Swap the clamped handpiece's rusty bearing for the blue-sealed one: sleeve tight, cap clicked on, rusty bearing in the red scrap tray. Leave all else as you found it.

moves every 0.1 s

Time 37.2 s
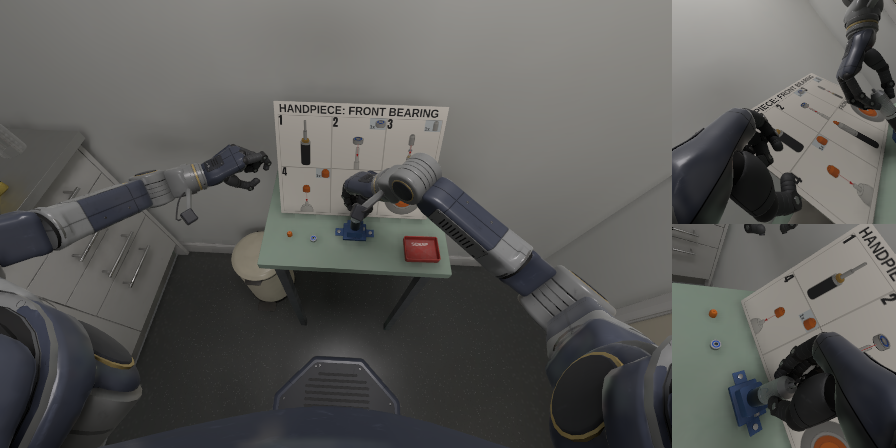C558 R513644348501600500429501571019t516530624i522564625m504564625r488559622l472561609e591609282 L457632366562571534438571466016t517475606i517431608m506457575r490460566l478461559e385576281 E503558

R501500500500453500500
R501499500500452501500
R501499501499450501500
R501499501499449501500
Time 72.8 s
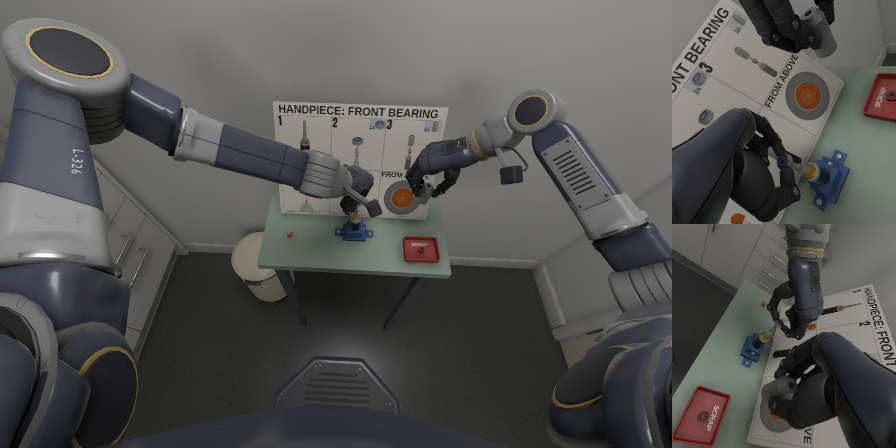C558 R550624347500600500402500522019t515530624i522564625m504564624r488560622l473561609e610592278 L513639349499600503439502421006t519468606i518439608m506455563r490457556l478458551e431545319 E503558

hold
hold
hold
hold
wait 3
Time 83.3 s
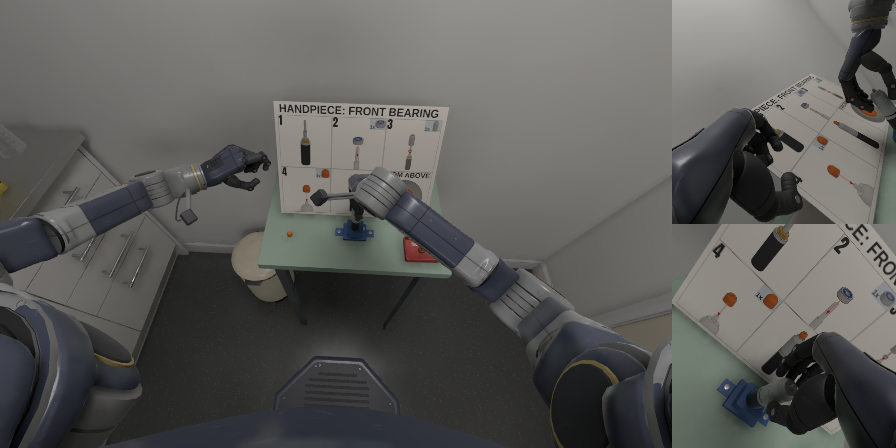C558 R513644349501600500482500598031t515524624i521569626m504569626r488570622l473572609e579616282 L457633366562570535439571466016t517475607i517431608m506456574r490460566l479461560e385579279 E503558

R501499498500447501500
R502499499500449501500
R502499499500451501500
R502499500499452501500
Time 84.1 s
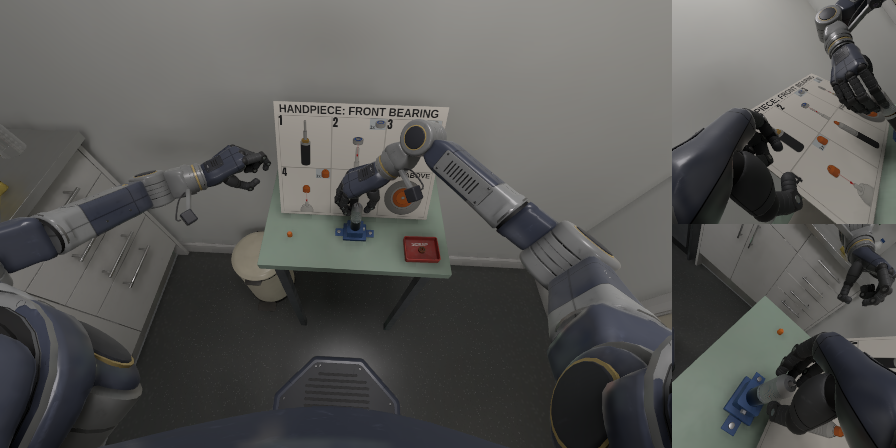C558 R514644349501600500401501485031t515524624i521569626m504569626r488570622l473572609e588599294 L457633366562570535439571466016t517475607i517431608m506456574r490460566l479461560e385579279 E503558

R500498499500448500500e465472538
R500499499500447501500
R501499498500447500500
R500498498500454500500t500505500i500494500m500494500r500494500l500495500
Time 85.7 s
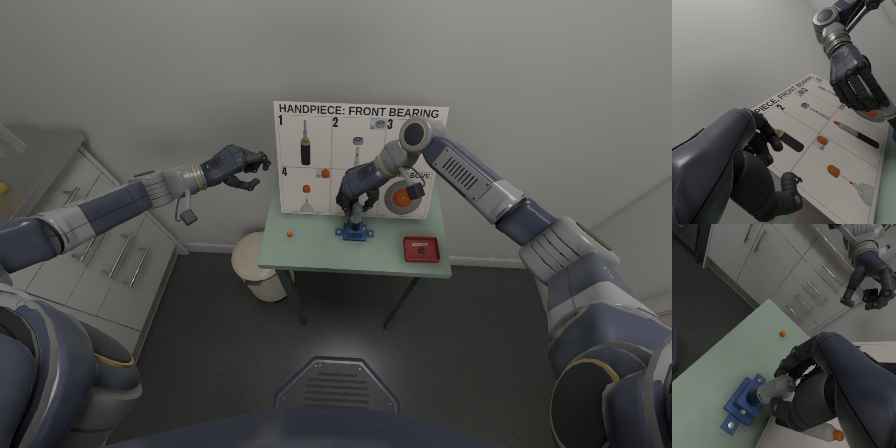C558 R514644348501600499400501501019t513530624i521565626m504563625r488558622l473560609e588598295 L457633366562570535439571466016t517475607i517431608m506456574r490460566l479461560e385579279 E503558

R501501498501550500500
R501501498501548500500
R500500498500547500500
R500500499500546500500t505514496
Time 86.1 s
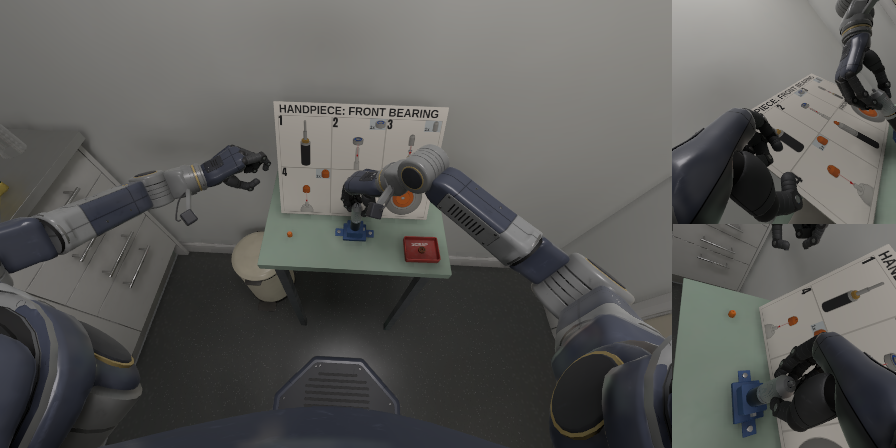C558 R514644348500600499427501568019t513530624i521565626m504563625r488558622l473560609e593605284 L457633366562570535439571466016t517475607i517431608m506456574r490460566l479461560e385579279 E503558

R500500499501547500500
R500500499501550499500
R499500499500552499500e466515506
R499500499500553499500
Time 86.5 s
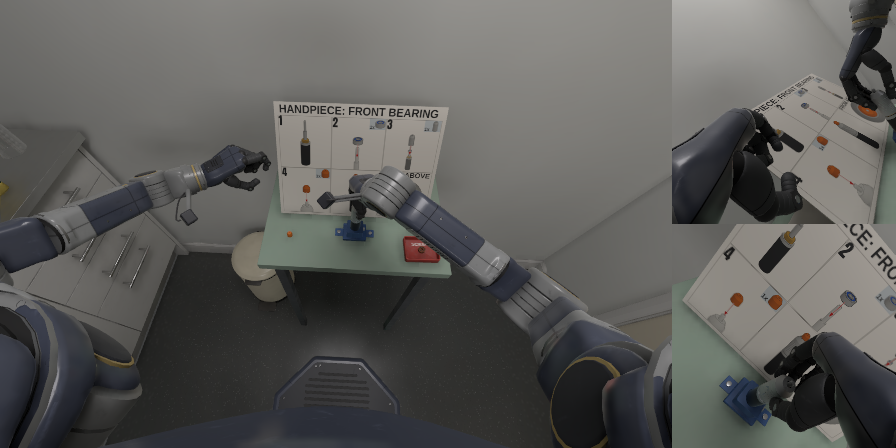C558 R514644348499600499495501600019t514529624i521564626m504562625r488558622l473560609e583614281 L457633366562570535438571466016t517475607i517431608m506456574r490460566l479461560e385579279 E503558

R500500500501553499500e459502521
R500500500500553499500
R500500500500553499500
R500500500500552498500t505514496i499490497m500499500e454488522
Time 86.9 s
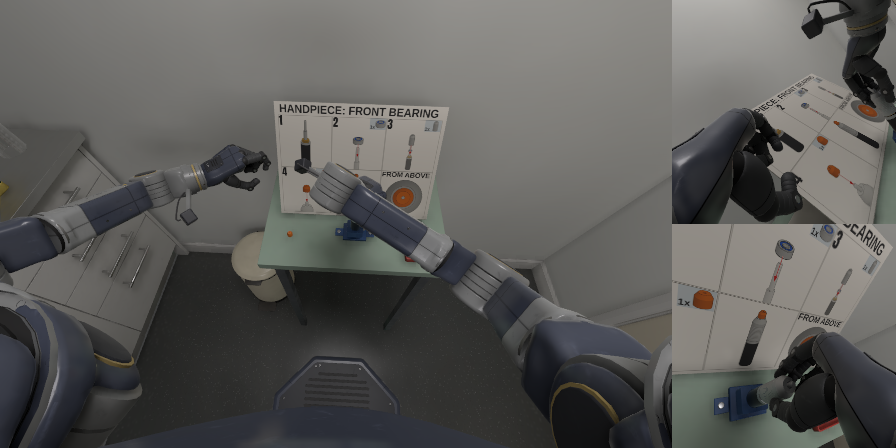C558 R514644349499600500569501573019t513529624i521564626m504562624r488558622l473560609e564614290 L457633366562570535439571466016t517475607i517431608m506456574r490460566l479461560e386579280 E503558

R500500499500537498500t503507499i500496499
R500500500500516499500t501500500i500501500m500501500
Rt500498500i500502500m500502500r500502500l500502500
Rt501497500i500503500m500503500r500504500l500504500
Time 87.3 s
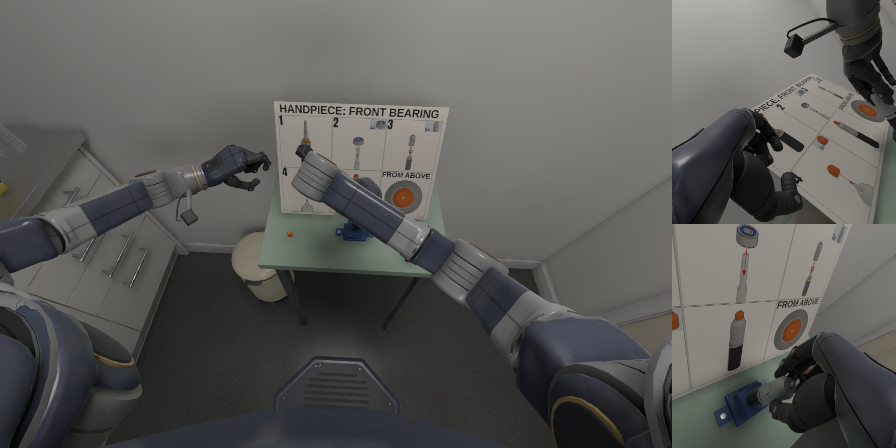C558 R514644349500600501584500554023t512527624i521565626m504564625r488559622l473561609e556611293 L457633366562570535439571466016t517475607i517431608m506456574r490460566l479461560e386579279 E503558

Rt501497500i500504500m500504500r500505500l500505500
Rt501497500r500504500l500504500
R501499498i500503500r500503500l500503500
R501499498500484500500t501500500m500502500r500507500l500507500
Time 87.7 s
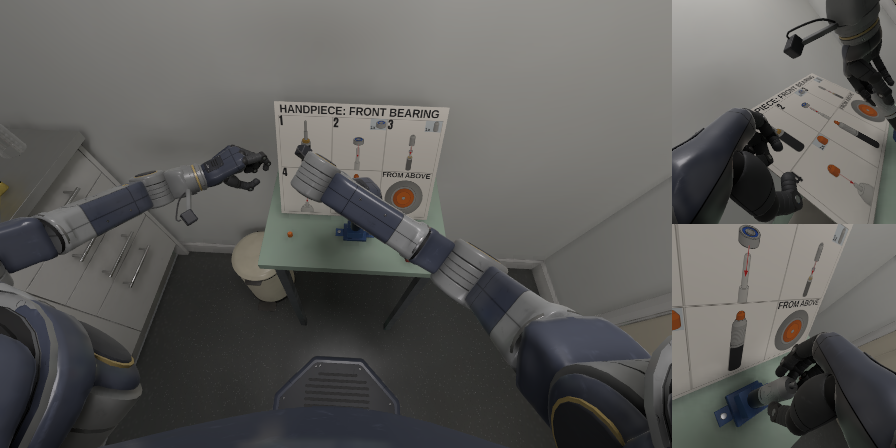C558 R514644349500600500582500557030t513524624i521569626m504567625r488564622l473566609e556611293 L457633366562570535439571466016t518475607i517431608m506456574r490460566l479461560e386579279 E503558

R502500498500462500500
R502500498500450500500t501501500e543509483
R502499498500448500500i500499499m500501500
R501499499500448500500e542502479
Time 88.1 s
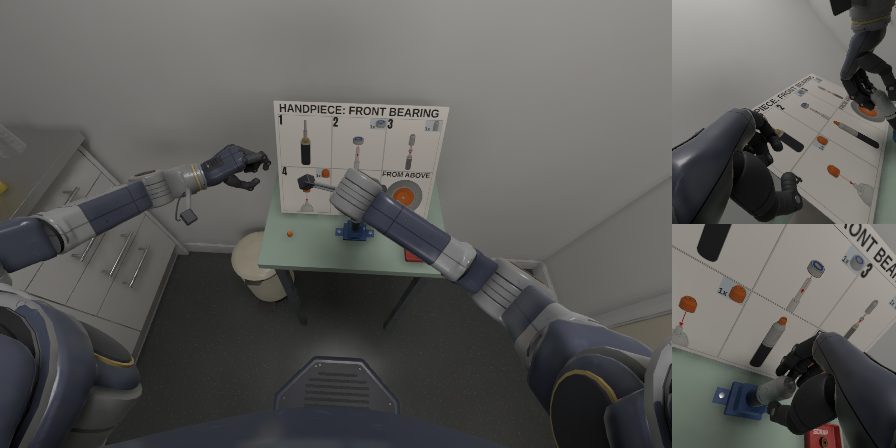C558 R514644348500600500521500598030t514525624i521569625m504569625r488570622l473572609e572615286 L457632366562570535439571466016t518475607i517431608m506456574r490460566l479461560e385579279 E503558

R500499499500447500500
R500499499500447500500e538490488
R501499499500447501500
R502500499500450501500
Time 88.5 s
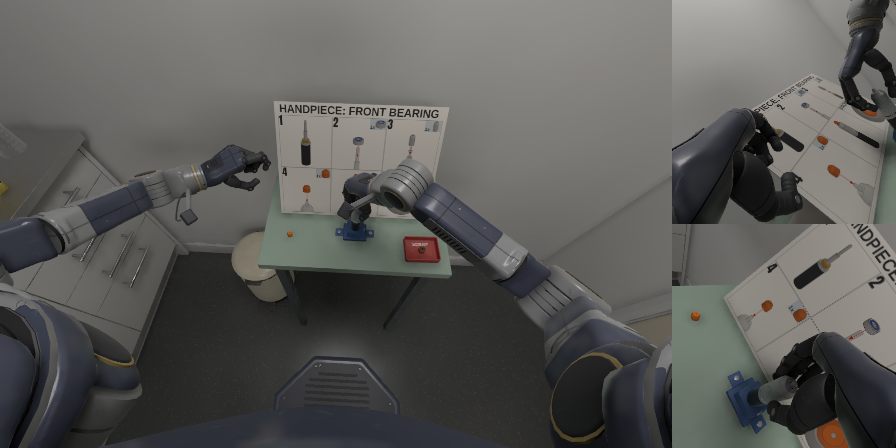C558 R514644348501600500443501582030t514525624i521569625m504569625r488570622l473572609e589611281 L457633366562570535439571466016t517475607i517431608m506456574r490460566l479461560e385579279 E503558

R502500500500453501500
R502499500499454500500
R501498500499453500500
R500498500499452501500
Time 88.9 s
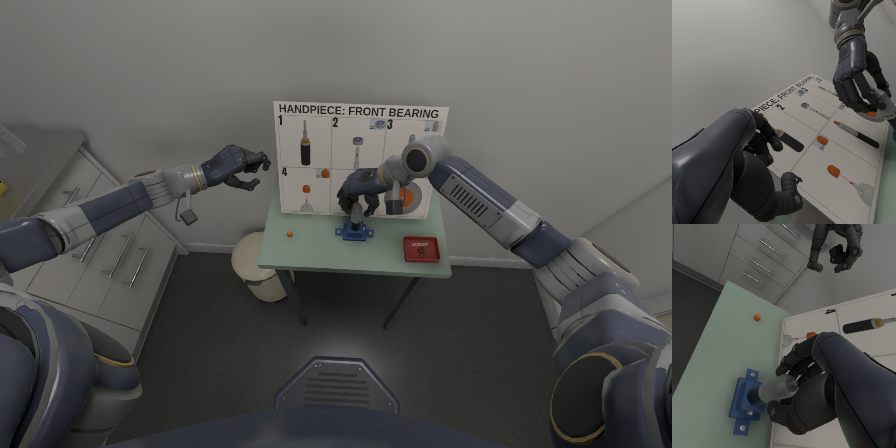C558 R514645348502600500403502525030t514525624i521569625m504569625r488570622l473572609e593601288 L457633366562570535439571466016t517475607i517431608m506456574r490460566l479461560e385579279 E503558

R500498500500450501500
R500498499500448501500
R500499499500447501500e463474538
R500499499500447500500
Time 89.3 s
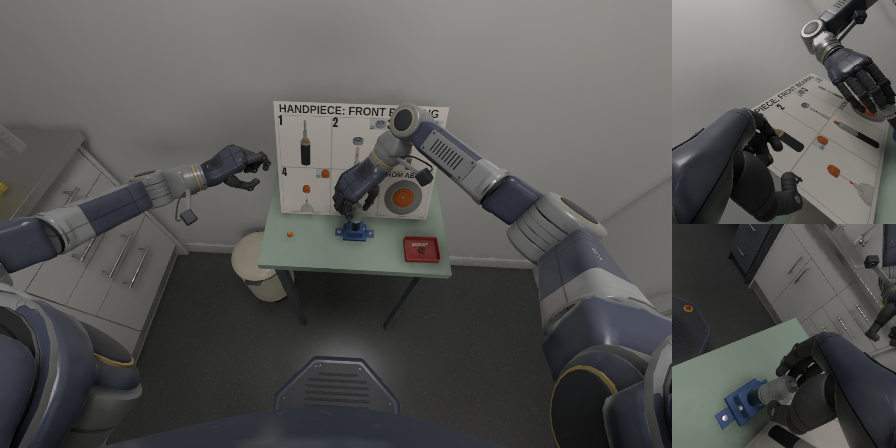C558 R514644348500600500415500448030t514525624i521569625m504569625r488570622l473572609e582592302 L457633366562570535439571466016t517475607i517431608m506456574r490460566l479461560e385579279 E503558

R500498499500447500500
R500498498500454500500t501504500i500497500m500496500r500494500l500495500
R500499498500475500500
Ri500497500m500496500r500494500l500495500
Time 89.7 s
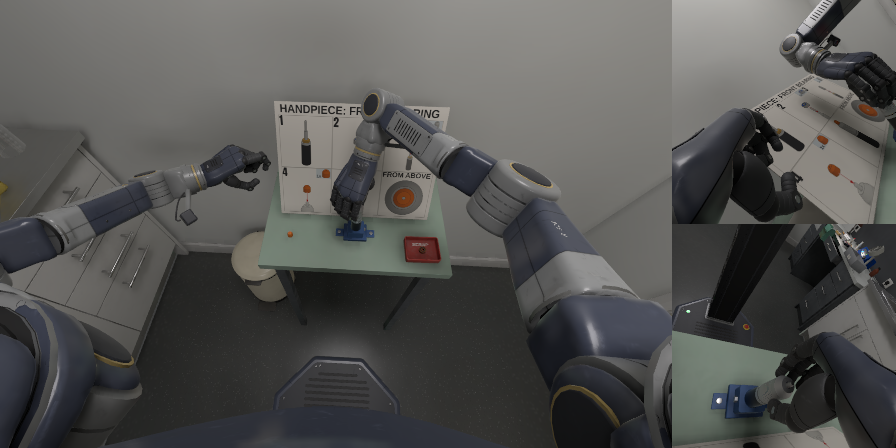C558 R514644348499600500453500412025t515527624i521566625m504566625r488565622l472568609e565584311 L457633366562570535439571466016t517475607i517431608m506456574r490460566l479461560e386579279 E503558

Rt500498500i500496500m500496500l500496500
Rt500498500
Rt500501500i500501500m500501500r500497500l500497500
R501500499500507499500t501509498i499498499m500500499
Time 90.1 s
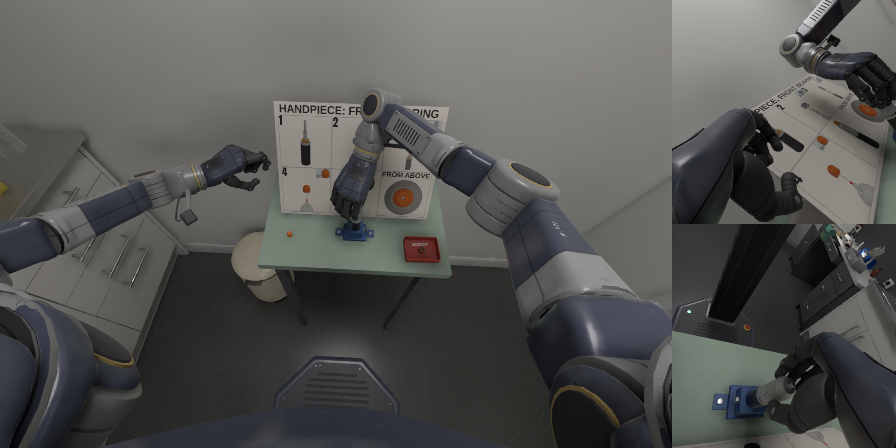C558 R514644348500600500451500413024t515526624i521565625m504564625r488562622l472564609e564584311 L457633366562570535439571466016t517475607i517431608m506456574r490460566l479461560e385579279 E503558

R501500499500527499500t501515496i499495498m500499499e526509491
R502500499501545500500t502518495i499492498m500496499l500499500
R502499498501552501500t502516496
R501499498500553501500e542524468
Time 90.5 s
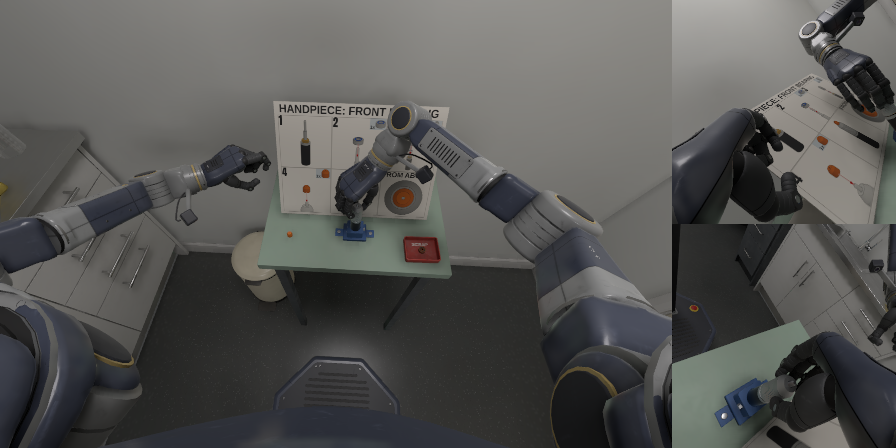C558 R514644348501600500408501462020t514530623i521566625m504563625r488561622l472563609e580591303 L457633366562570535439571466016t517475607i517431608m506456574r490460566l479461560e385579279 E503558

R500499498500553501500i500490498m500496499r500499500l500499500
R500500498500552500500
R500500498500549500500m501495498l500499500e514525467
R500500498501548500500
